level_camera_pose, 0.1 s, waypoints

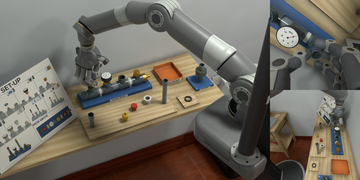R -212 1280 1438, 0 100 -1, -55 -1 -83, 21, tips 0 -19 174, 30 7 173, 0 25 178, -30 8 173. Base. Camera 1395, -1 68 73, 100 1 0
R447820609500600499445499417021t500500500i500500500m500500500r500500500 B500500500

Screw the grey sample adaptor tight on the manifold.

R446820609500600500401500488006t500521491i500499500m500479493r500499500 B500500501
